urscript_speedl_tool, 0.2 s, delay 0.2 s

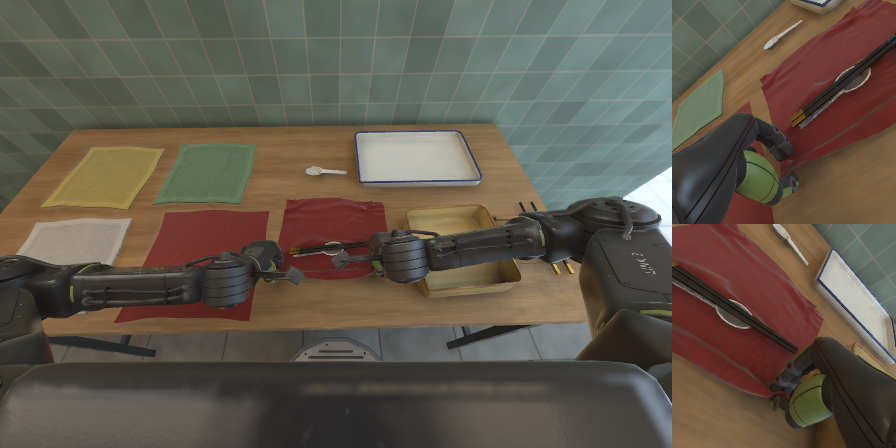R 102 564 240, 5 99 -14, -2 14 99, 0, tips 16 32 123, 23 45 124, 7 45 124, -10 43 56, -22 42 51. L -148 567 227, 5 100 -4, 1 -4 -100, 24, tips 15 -28 124, 24 -67 126, 6 -66 125, -10 -41 66, -21 -39 60. Base. Head 0 57. Camera 585, 0 84 54, 100 0 0

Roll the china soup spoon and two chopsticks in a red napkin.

speedl(in_tool([0.000, 0.000, 0.000, 0.00, 0.00, 0.00]), a=5) # right
rq_move(255) # right
set_thumb([0.000, 0.000, 0.000]) # right
set_index([0.000, 0.000, 0.000]) # right
set_middle([0.000, 0.000, 0.000]) # right
set_ring([0.000, 0.000, 0.000]) # right
set_little([0.000, 0.000, 0.000]) # right
speedl(in_tool([-0.003, 0.000, 0.010, 0.00, 0.00, 0.00]), a=5) # left
rq_move(191) # left
set_thumb([0.000, 0.000, 0.000]) # left
set_index([0.000, 0.000, 0.000]) # left
set_middle([0.000, 0.000, 0.000]) # left
set_ring([0.000, 0.000, 0.000]) # left
set_little([0.000, 0.000, 0.000]) # left
set_base([0.000, 0.000, 0.00])
set_head([0.00, 0.00])
